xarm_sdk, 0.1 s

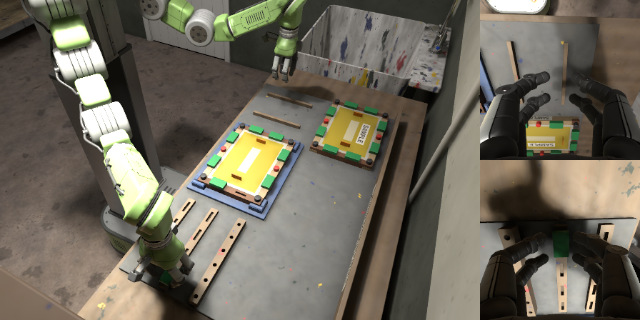R 488 -463 48, 0 0 -100, -100 1 0, 37, tips 18 -27 146, 18 27 146, -18 27 146, -18 -26 146. L 460 313 130, 0 0 -100, 0 100 0, 30, tips 18 23 146, 18 -23 146, -18 -23 147, -18 23 147. Base. Camera 800 -720 813, -31 62 -72, 89 45 0
right.set_servo_cartesian([487.7, -463.3, 48.4, 179.8, 0.0, -90.4])
right.set_gripper_position(253)
right.move_thumb(18.2, -26.7, 146.0)
right.move_index(18.4, 26.7, 146.4)
right.move_middle(-18.4, 26.9, 146.4)
right.move_ring(-18.4, -26.5, 146.2)
left.set_servo_cartesian([459.6, 313.1, 130.5, 179.7, 0.1, 179.8])
left.set_gripper_position(200)
left.move_thumb(18.2, 23.2, 146.4)
left.move_index(18.4, -22.5, 146.5)
left.move_middle(-18.4, -22.6, 146.5)
left.move_ring(-18.4, 22.7, 146.6)
base.move(0.0, 0.0, 0.0)

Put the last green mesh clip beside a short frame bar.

right.set_servo_cartesian([487.3, -463.3, 46.1, 179.8, 0.0, -90.4])
right.set_gripper_position(222)
right.move_thumb(18.2, -22.7, 146.0)
right.move_index(18.4, 23.2, 146.4)
right.move_middle(-18.4, 23.9, 146.4)
right.move_ring(-18.4, -23.5, 146.2)
left.set_servo_cartesian([459.7, 312.9, 130.5, 179.8, 0.0, 179.8])
left.set_gripper_position(203)
left.move_thumb(18.2, 23.9, 146.7)
left.move_index(18.4, -23.1, 146.1)
left.move_middle(-18.4, -22.2, 146.6)
left.move_ring(-18.4, 22.3, 146.6)
base.move(-0.2, 0.0, 0.0)
